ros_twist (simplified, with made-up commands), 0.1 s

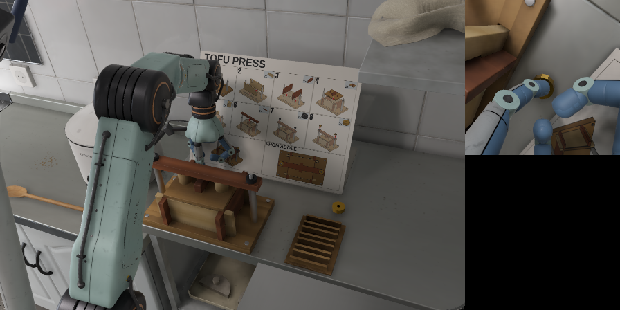R 418 192 29, -21 -8 -97, 93 28 -22, 10, tips 0 0 146, 17 10 108, -16 10 109. Base. Camera -167 -479 774, 56 54 -63, 64 -76 -9

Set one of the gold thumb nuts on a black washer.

twist: {linear: {x: 0.029, y: -0.080, z: 0.000}, angular: {x: 0.00, y: 0.00, z: 0.00}}
gripper: {position: 0.010}
thumb: {thumb_x: 0.000, thumb_y: 0.000, thumb_z: 0.000}
index: {index_x: 0.000, index_y: 0.000, index_z: 0.000}
middle: {middle_x: 0.000, middle_y: 0.000, middle_z: 0.000}
cmd_vel: {linear: {x: 0.000, y: 0.000}, angular: {z: 0.00}}
